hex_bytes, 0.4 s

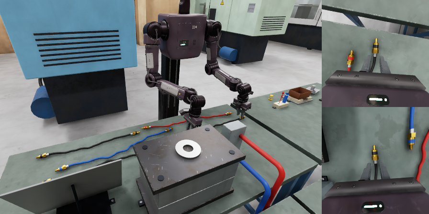R 178 678 856, -16 98 -8, -47 -1 88, 24. L 571 678 1065, 15 99 8, 47 0 -88, 24. Base. Camera 1586, 1 51 86, 100 -1 0

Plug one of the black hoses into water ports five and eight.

7C1804962811803805C747C57FF961800800800C74800800800
